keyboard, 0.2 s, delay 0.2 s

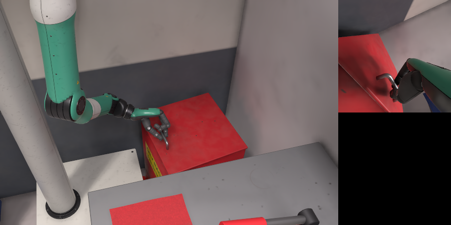R -28 1161 961, 48 76 -44, 87 -34 35, 0, tips 21 44 154, 24 69 155, 9 54 93. Camera 1765, 0 73 68, 100 0 0

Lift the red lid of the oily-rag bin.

> d5 r28 w2 k1 j3 thumb 2 19 -6 index 3 -17 -7 middle 0 -1 -4
